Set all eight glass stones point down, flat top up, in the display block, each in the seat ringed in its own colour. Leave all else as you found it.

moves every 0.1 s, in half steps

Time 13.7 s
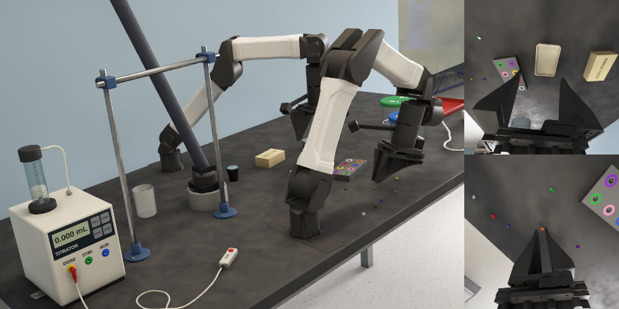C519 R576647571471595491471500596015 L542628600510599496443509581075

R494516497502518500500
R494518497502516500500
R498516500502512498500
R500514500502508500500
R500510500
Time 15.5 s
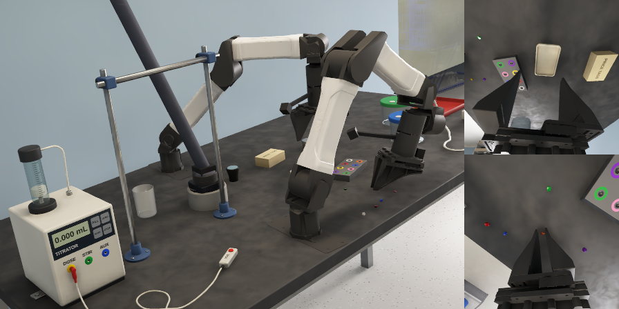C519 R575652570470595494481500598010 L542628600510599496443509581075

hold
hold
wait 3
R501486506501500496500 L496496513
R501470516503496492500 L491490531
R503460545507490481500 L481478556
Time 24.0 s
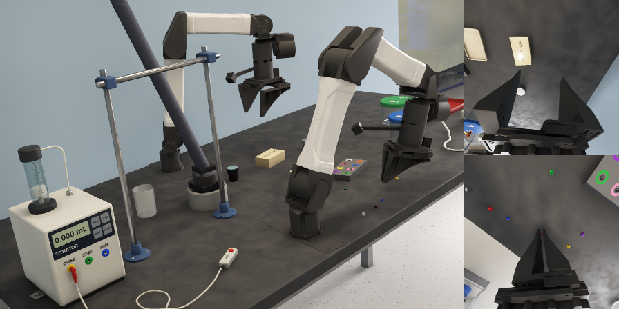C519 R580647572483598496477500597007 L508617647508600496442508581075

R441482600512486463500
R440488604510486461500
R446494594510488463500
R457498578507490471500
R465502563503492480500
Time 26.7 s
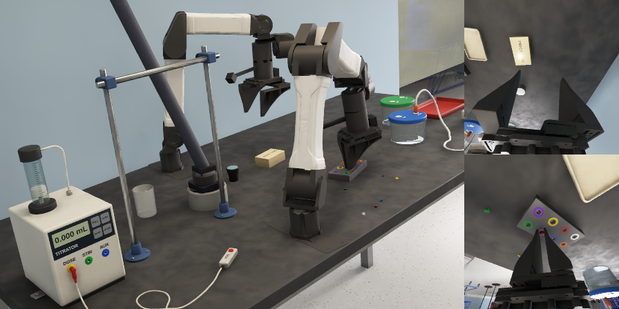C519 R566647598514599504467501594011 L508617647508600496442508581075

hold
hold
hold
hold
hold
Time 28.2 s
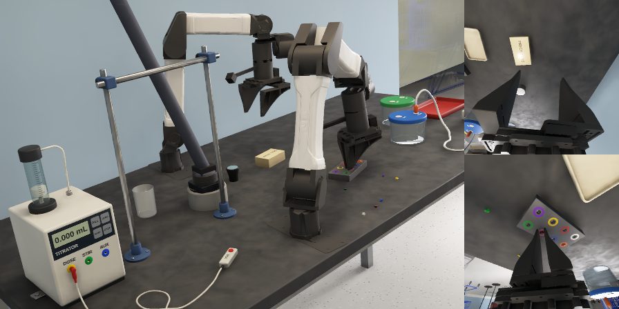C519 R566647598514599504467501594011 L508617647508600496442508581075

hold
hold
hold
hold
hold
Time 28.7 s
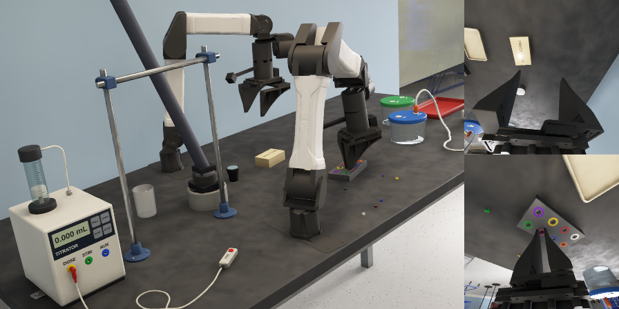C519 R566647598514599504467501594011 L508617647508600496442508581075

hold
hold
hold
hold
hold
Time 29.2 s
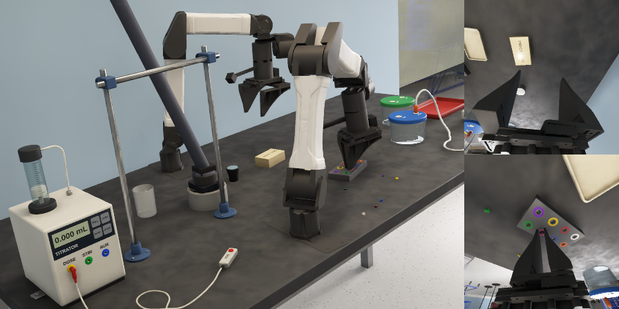C519 R566647598514599504467501594011 L508617647508600496442508581075

hold
hold
hold
hold
hold
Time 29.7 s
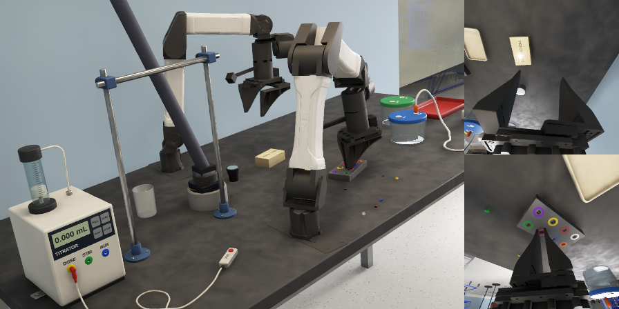C519 R566647598514599504467501594011 L508617647508600496442508581075

hold
hold
hold
hold
hold
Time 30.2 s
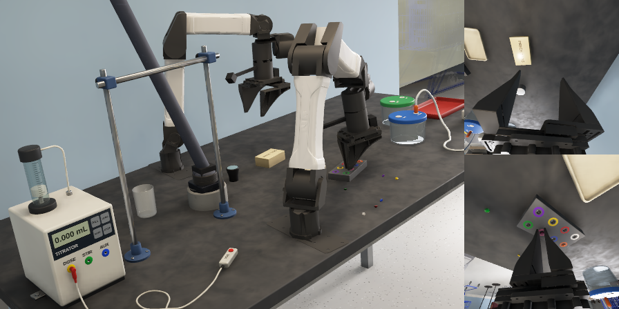C519 R566647598514599504467501594011 L508617647508600496442508581075

hold
hold
hold
hold
hold
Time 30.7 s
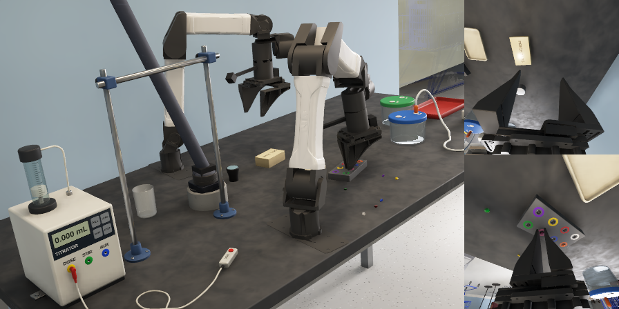C519 R566647598514599504467501594011 L508617647508600496442508581075

hold
hold
hold
hold
hold
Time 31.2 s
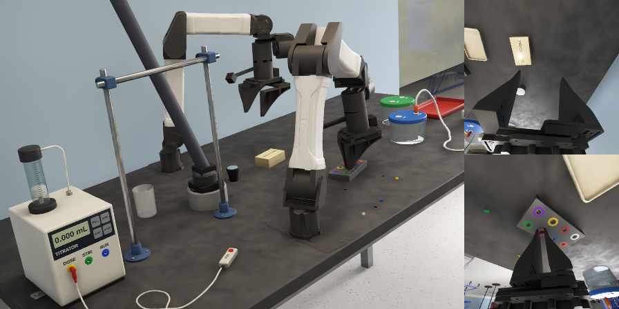C519 R566647598514599504467501594011 L508617647508600496442508581075

hold
hold
hold
hold
hold
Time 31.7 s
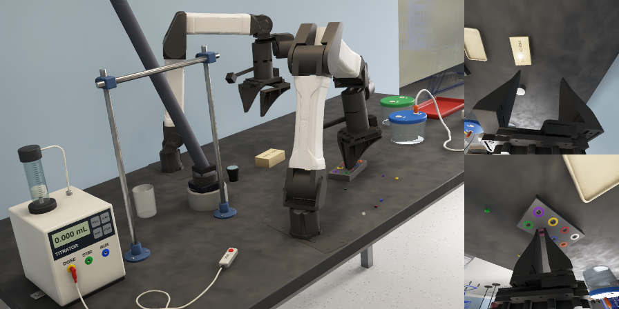C519 R566647598514599504467501594011 L508617647508600496442508581075

hold
hold
hold
hold
R503494492500500500504
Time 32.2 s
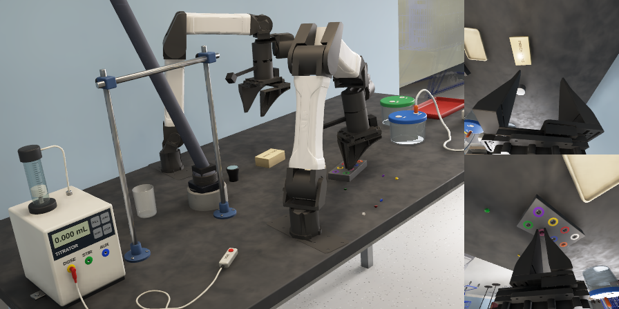C519 R566647598514599504467501594012 L508617647508600496442508581075

R506478487502500500500
R506476461499500504500
R511478431497500506500
R516484405497500508500
R518488393499498508500
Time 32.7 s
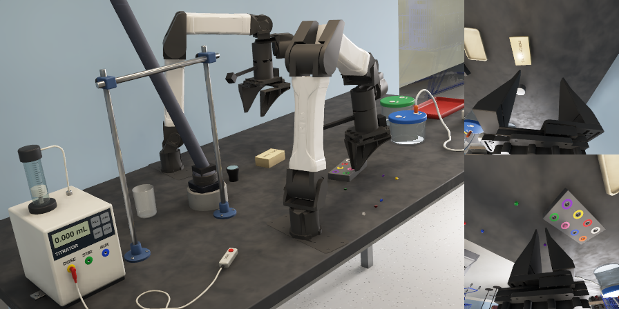C519 R569643584510600502467501594015 L508617647508600496442508581075

R517494385497498508500
R517500383496498510500
R518508391496498510500
R516514401499498508500
R511520419499498506500
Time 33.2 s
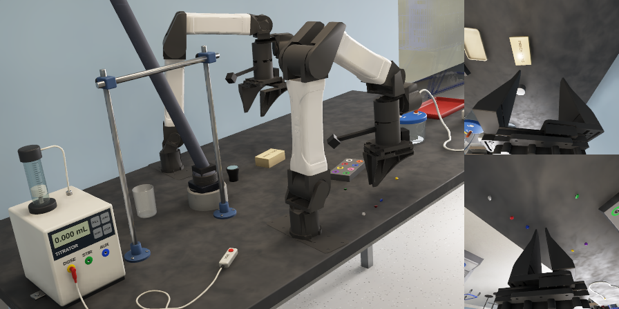C519 R574645558504600499466502594015 L508617647508600496442508581075

R506522440
R504526464499498504500
R499524482
R499516494499500504500
R496510497
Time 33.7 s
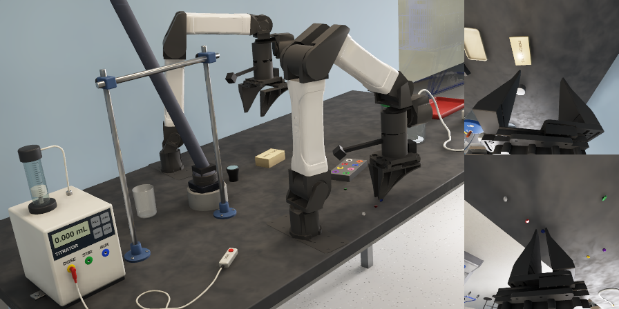C519 R575650552502600498465502594015 L508617647508600496442508581075

hold
R498504500
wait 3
R500510502502498502500
R501516504502496502500
R499518504502496502500
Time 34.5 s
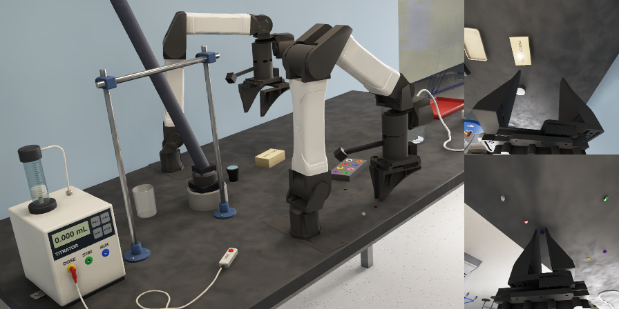C519 R575651553501600499464502593015 L508617647508600496442508581075

R498514502
R498510500
R498508500
R496508499
R496508499
hold
hold
R498506500500500500500
R498502500
hold
hold
R500502500
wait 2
R500502500500498500493
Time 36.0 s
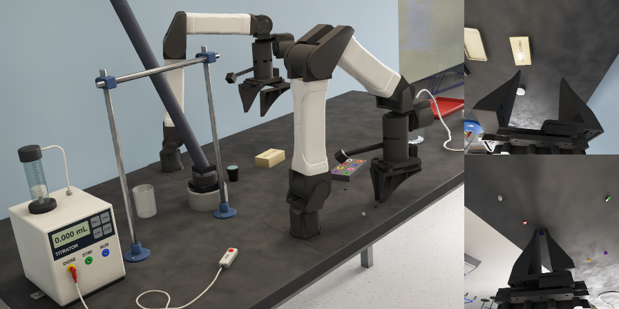C519 R576652553502600499464501593015 L508617647508600496442508581075

hold
hold
hold
hold
R500502500500500500497
hold
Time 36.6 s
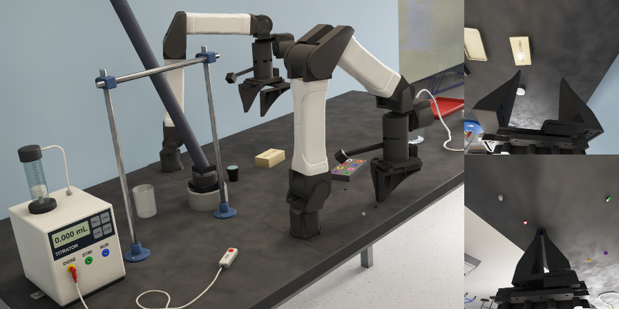C519 R576652553502600499463502593007 L508617647508600496442508581075

hold
R499486508502502500500
R499470518502504502500
R497464544502510511500
R494466574503518521500
R487476601501524531500
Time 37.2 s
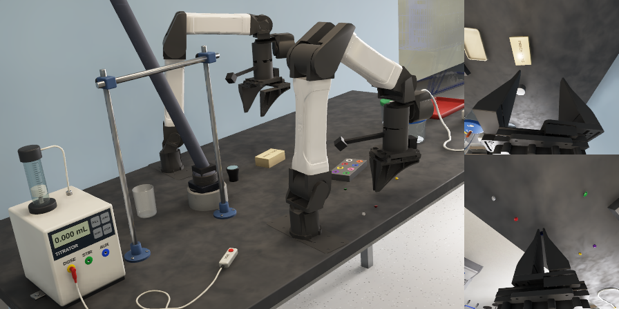C519 R575647560494600500469498595007 L508617647508600496442508581075

R483484617498528536500
R482490625498530536500
R481494629496530538500
R480498622494528537500
R482504611492526535500
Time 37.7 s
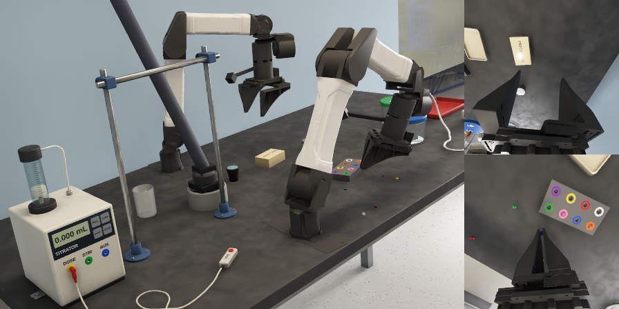C519 R571644589466594503494494600007 L508617647508600496442508581075

R483506590493520527500
R488508571495514519500
R493510545
R495512528499502504500
R498510514
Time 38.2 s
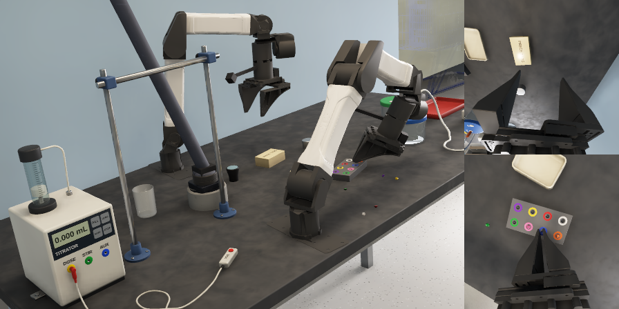C519 R569645604455589505505497600007 L508617647508600496442508581075

R499506508
hold
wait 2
R498510502497502504500
R496516497
R494516497497502504500
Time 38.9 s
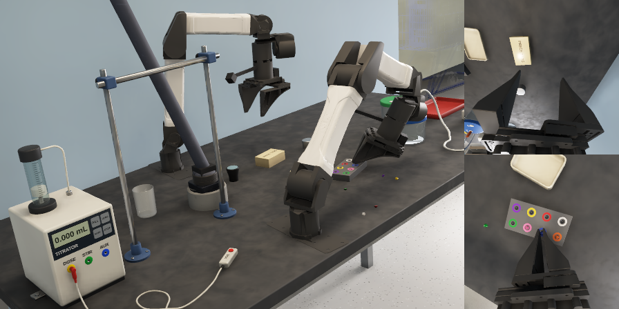C519 R569646604454589505505497600007 L508617647508600496442508581075

hold
R494510499
hold
hold
R498508500497502504504
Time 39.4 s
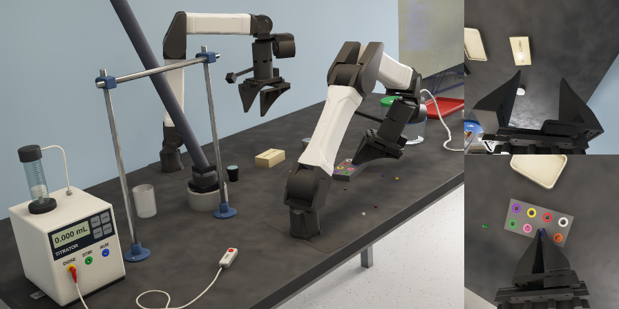C519 R569647604454589505505497600007 L508617647508600496442508581075

hold
R496508499
hold
hold
hold
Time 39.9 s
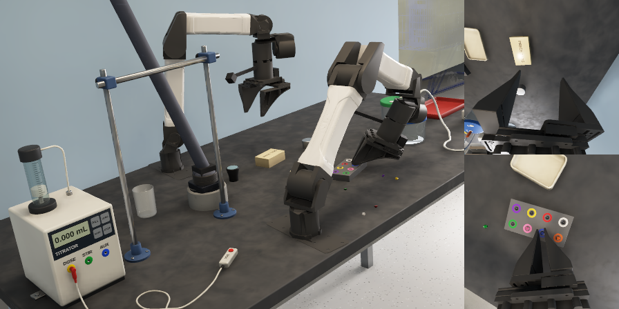C519 R569647604454588505505498600011 L508617647508600496442508581075

hold
hold
R501498496498502500504
R503490492496506497500
R508486491495518493500
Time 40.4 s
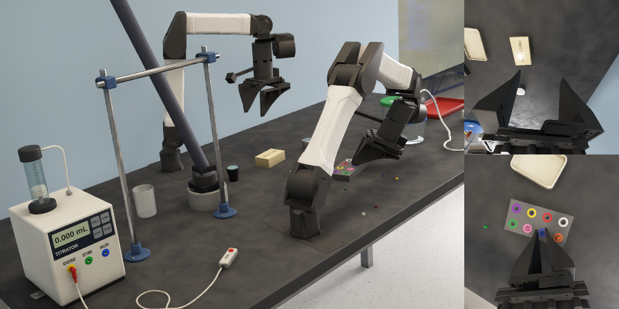C519 R569647604454589504506498600015 L508617647508600496442508581075

R516484488494532489500
R527482484492548485500
R534486479491560482500
R537490474489568482500
R540492468490570484500
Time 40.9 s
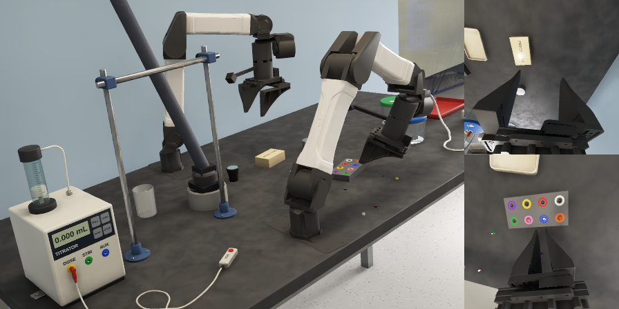C519 R575645600467594513546504589015 L508617647508600496442508581075

R544496465494570485500
R547498461498572488500
R545500461500572490500
R543500462501572492500
R538502466503566492500
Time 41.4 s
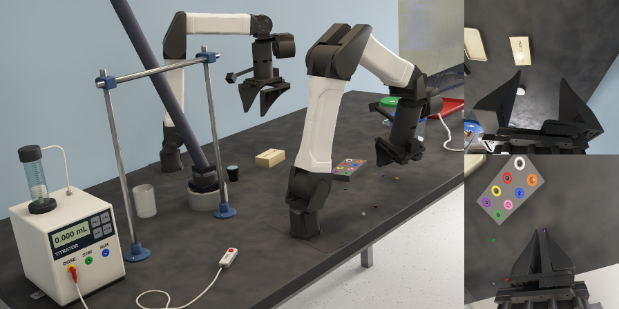C519 R585645591487596525588500547015 L508617647508600496442508581075

R533504469505558495500
R531514471506542499500
R527522474504526501500
R517522483
R508520491
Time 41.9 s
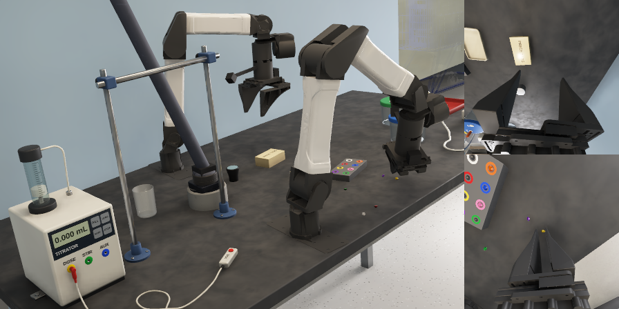C519 R592648585498595530598497518015 L508617647508600496442508581075

hold
R497514495499500504500
hold
hold
hold
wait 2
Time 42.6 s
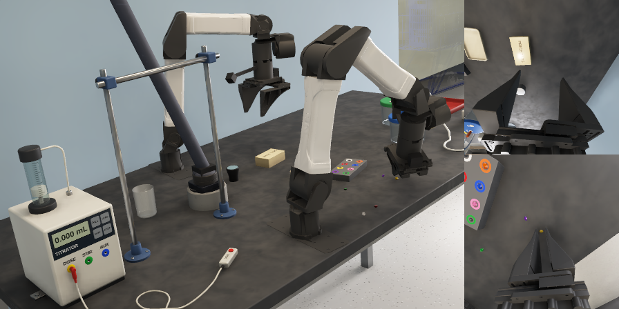C519 R593649585498595530598497518015 L508617647508600496442508581075

R494514501501500504500
R491520503501502506500
R492520501
R494516499501502504500
R496512499
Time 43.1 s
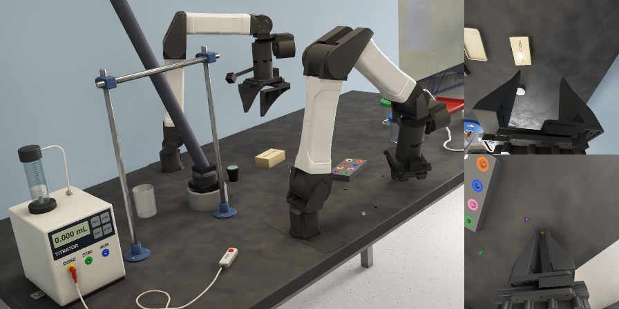C519 R592652585496595531599498517015 L508617647508600496442508581075

hold
R496510499
hold
R496512501
hold
R500508500
R502506500500500500500
hold
hold
R502506500
hold
hold
R500506500500500500493
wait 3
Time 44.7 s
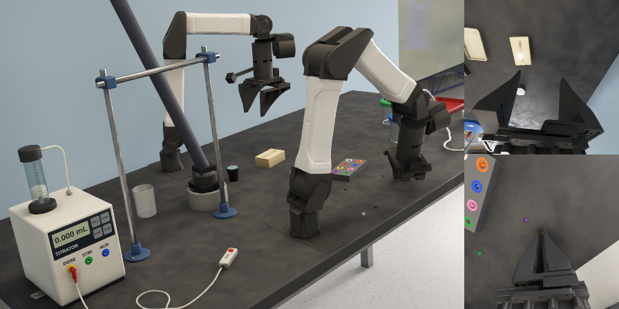C519 R592652585497595531598498517007 L508617647508600496442508581075

R498506500500500502497
hold
hold
R500490500498498498500
R499476504497492493500
R489460508492480489500
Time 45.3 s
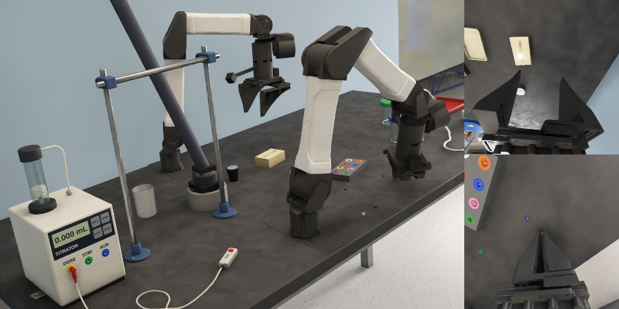C519 R591650585497596529598497520007 L508617647508600496442508581075

R474448520485468481500
R454450533480456476500
R434460544476448476500
R420480546471444479500
R413494547468444483500
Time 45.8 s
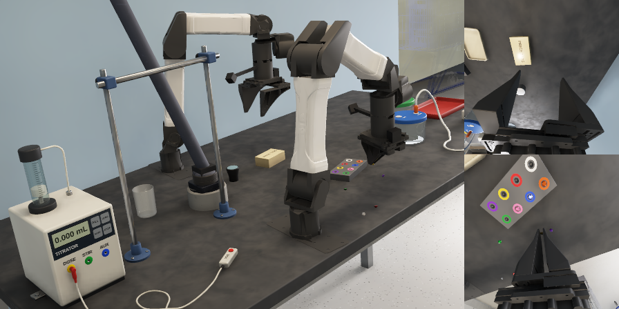C519 R576643594505599509581491558007 L508617647508600496442508581075

R420502544468446487500
R428508541469448489500
R438514534477460492500
R449516528485476495500
R465518517490488498500
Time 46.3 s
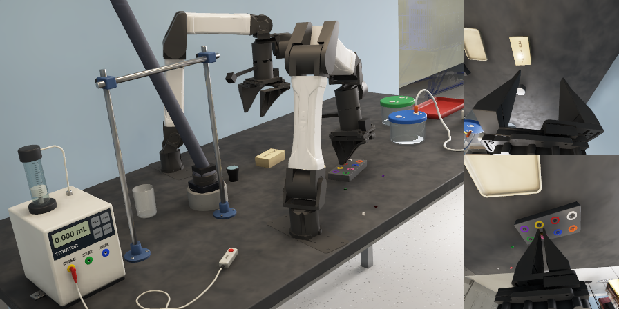C519 R561645603512599493558499582007 L508617647508600496442508581075

R478518509
R489514502498498502500
hold
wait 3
R499510496
R501512496498500500500
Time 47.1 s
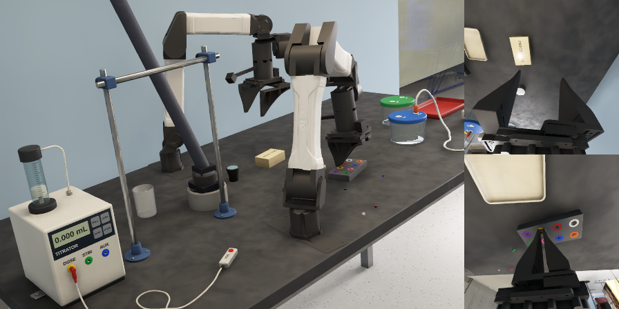C519 R559646604511599493557499582007 L508617647508600496442508581075

R499514496
R499516494498500502500
hold
hold
R499510496498500502504
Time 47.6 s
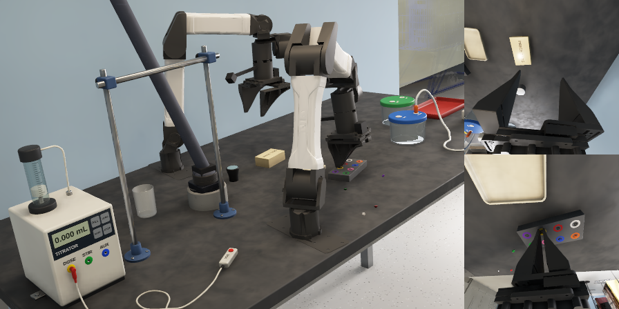C519 R559647603511599493557499582008 L508617647508600496442508581075

hold
hold
hold
hold
hold
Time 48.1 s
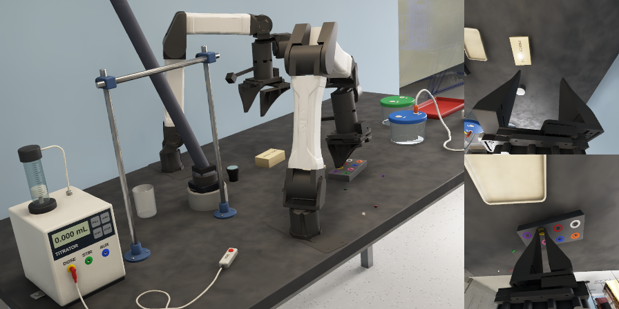C519 R559647603511599493557499582011 L508617647508600496442508581075

hold
hold
hold
R500492488500504502504
R502476474502510502500
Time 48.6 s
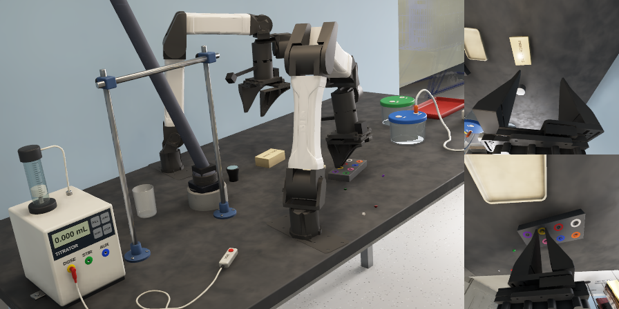C519 R559646602511599493558500581015 L508617647508600496442508581075

R509466445504524501500
R520466416508538499500
R526476389510552502500
R527490371512562504500
R523502362509566506500
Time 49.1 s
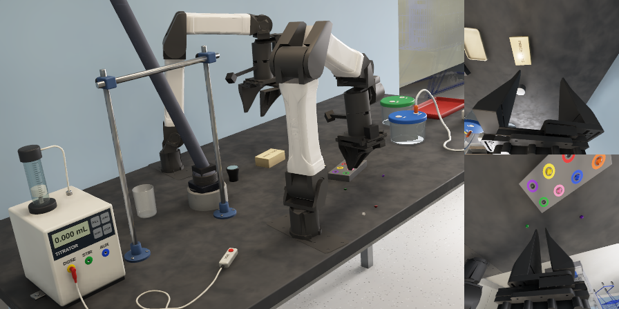C519 R566641578508600496585496553015 L508617647508600496442508581075

R517508361507566507500
R515514371507562507500
R516522379507558507500
R511530407505544505500
R505534434503528505500
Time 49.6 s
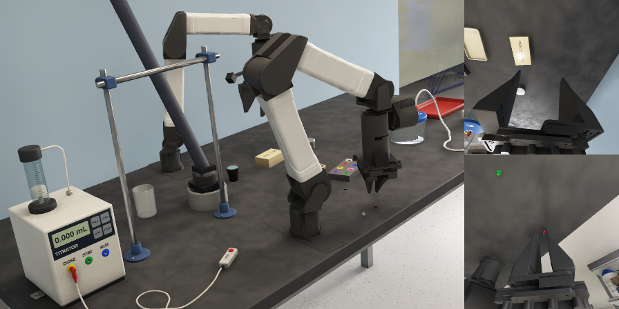C519 R570646550502600498600498509015 L508617647508600496442508581075

R498532463501512504500
R495528481499504504500
R495518493
hold
hold
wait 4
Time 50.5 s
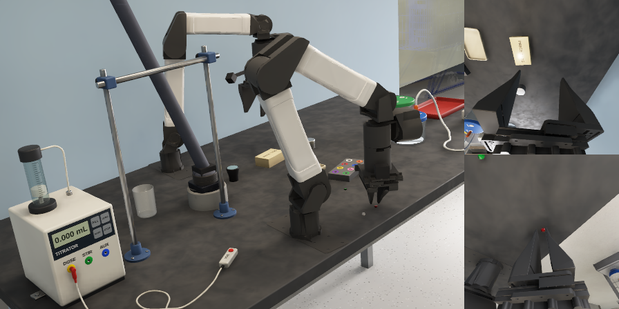C519 R570650546501600497600499506015 L508617647508600496442508581075

R498512500500494502500
R500518500498490502500
R500518498498490502500
R500512498
R498510500
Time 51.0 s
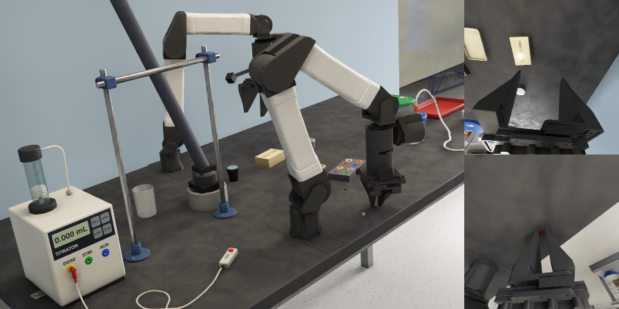C519 R571652546501600497599500511015 L508617647508600496442508581075

R498508500
R498508500
hold
R498510500
hold
R498506500500500500500
R500504500
R500502500
hold
hold
R494504501502500502500
R488504500501500504500
hold
R492504499499500504500
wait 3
R492504499499500504493
hold
hold
